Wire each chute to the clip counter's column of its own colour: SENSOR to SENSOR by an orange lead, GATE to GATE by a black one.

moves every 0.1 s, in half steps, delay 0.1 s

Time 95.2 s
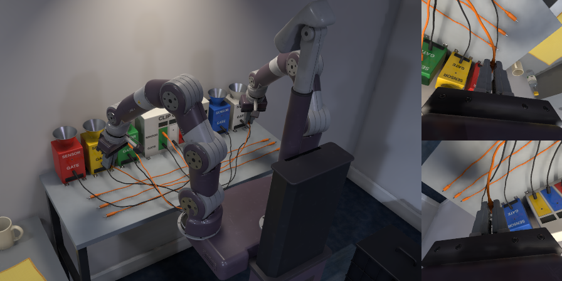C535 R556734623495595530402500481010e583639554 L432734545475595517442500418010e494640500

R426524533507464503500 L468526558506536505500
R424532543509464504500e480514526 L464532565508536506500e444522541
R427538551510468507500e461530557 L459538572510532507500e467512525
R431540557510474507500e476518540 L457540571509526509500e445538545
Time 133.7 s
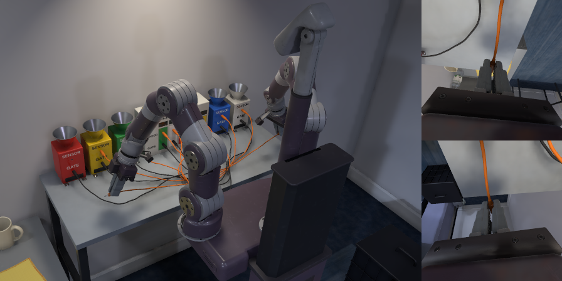C535 R595751636529592527433500574009e585652573 L439751531465592484544501410010e490648508

R459430479496464505500 L496432505502536495500
R446448474497464503500 L483448503502538495500
R436460471495462502500 L478460501500538496500
R432470472494462504500 L471472500500538496500
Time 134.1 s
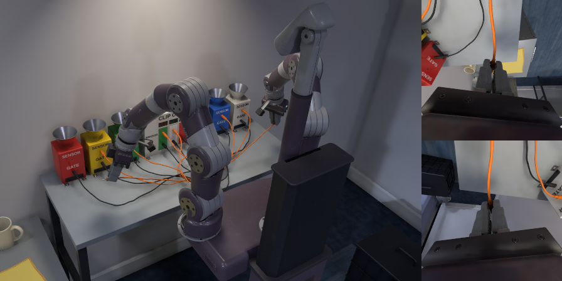C535 R585737632520593530416500554009e586644561 L437737532466594494518500402010e498642499

R427476472494464504500 L469478501502538496500
R424484468497464503500e493484481 L465484500501538498500e495500496
R423488467497462503500e495490491 L463488499499538497500e480498500
R420492468495460502500 L461490500499538497500
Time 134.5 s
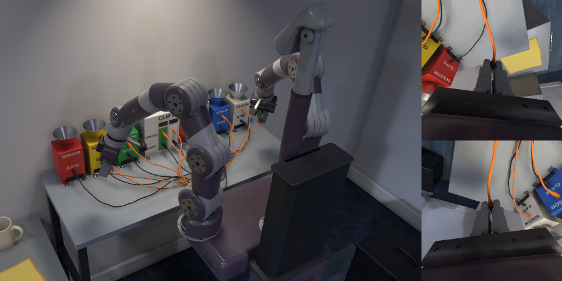C535 R570733626511594531405501531009e584641555 L430733532468595503491500400010e497641497

R419494470495462502500 L460494502499538497500
R418496472497462503500 L459498504501538498500
R417498474497462503500 L458498505500538500500
R418502478498462504500 L457502509500538500500
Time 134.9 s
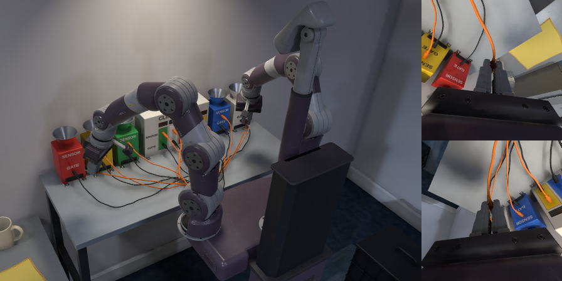C535 R553732620502595531400501504009e582641553 L422732533472595511464500407010e491641499

R418506483499462502500 L454506514501540503500
R415510488501462503500 L453510521503540503500
R415514495503462503500 L454516525503538503500
R414522505506462505500 L451524535504538506500
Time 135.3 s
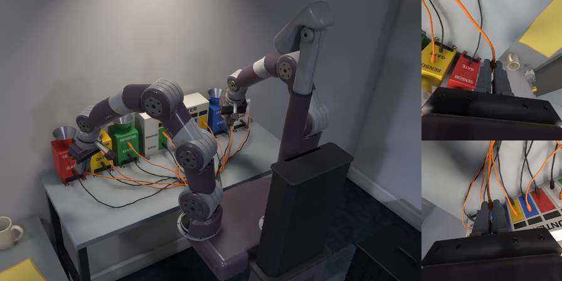C535 R535734618493595530403501477009e577642555 L412734536476595519439500421010e482644501

R416530517508464506500 L447532544507536508500
R416538530510466507500 L445538554509534509500
R420542541510470507500 L447540560511530509500
R437538542510478507500 L456536555509522509500
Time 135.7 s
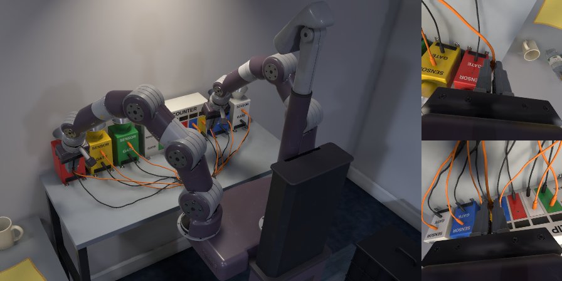C535 R518741623483593532411500454009e567646562 L400742547478593529421500439010e469652505

R459528538508486506500 L469528541507512508500
R481512522 L486512522
R497502507503498503500 L499500508
L504498500502500501500
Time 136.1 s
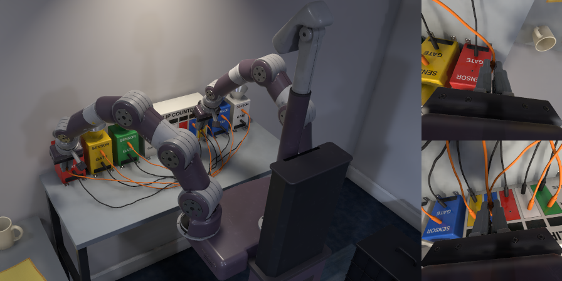C535 R510747629478591535416500446010e560652569 L394747554477591535416500446010e462659509

L504498500
hold
hold
hold
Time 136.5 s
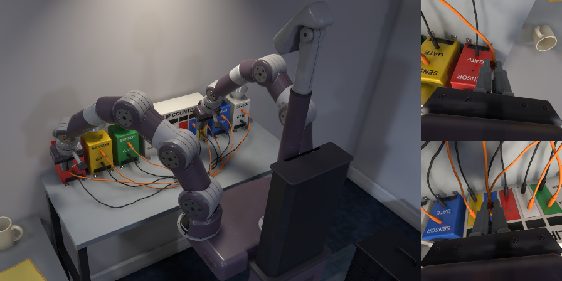C535 R510747629478591535416500446009e560652569 L394747554477591535416500446010e462659509

L504496500
R504498500
L504496500
hold
hold
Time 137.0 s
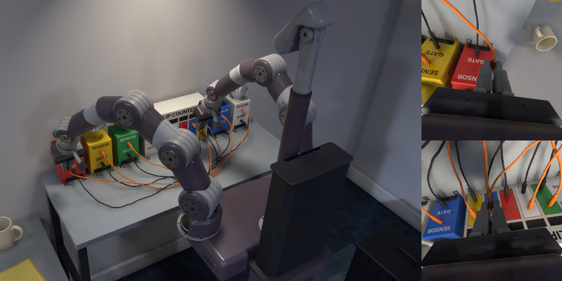C535 R510747629477591535416500446009e561652569 L394747554477591535416500446010e462659509

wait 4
R479504488 L520504513
R459510479 L538510528
R455518482 L537516534
R463522490 L525520531
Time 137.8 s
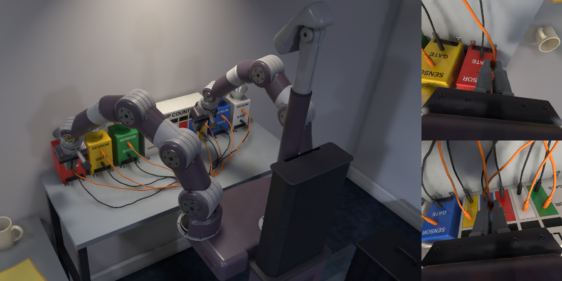C535 R506748627478591535416500446010e558654569 L398748557477591535416500445010e464658511

R473518501 L510518526
R482512512 L498510523
R492504514 L493502516
R494500513 L494500513
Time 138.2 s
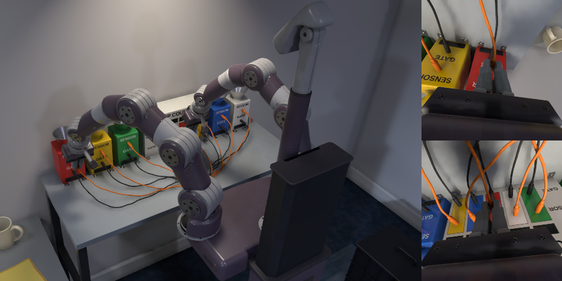C535 R499752628478591535416500446009e553657571 L400752563477591535416500446010e463660515

R495496511 L495496511500500500500
R495498511 L496496509
R494498513 L492496512
R493498515 L492498514
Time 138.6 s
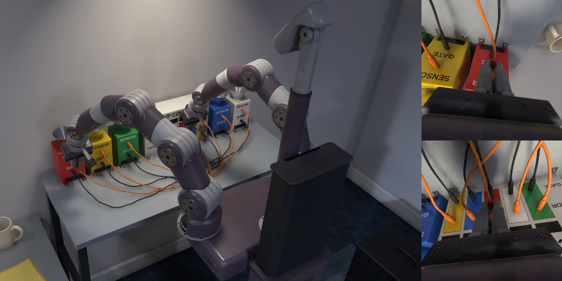C535 R497752630478591535416500446009e552659573 L399752566478591535416500446010e462662516

R494498513 L495498511
hold
hold
hold
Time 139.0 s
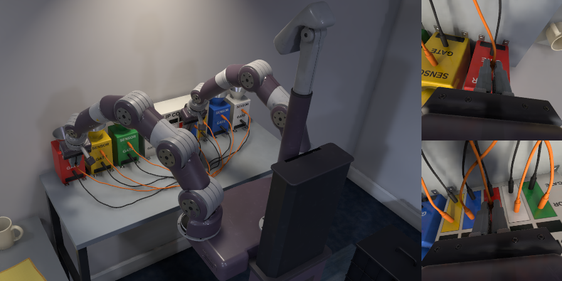C535 R497752631478591534416500446009e551660574 L398752567478591535416500446010e461663517

R493498515 L494498513
R488496523 L488496521
R487496525 L488496523
R488496523 L488496523
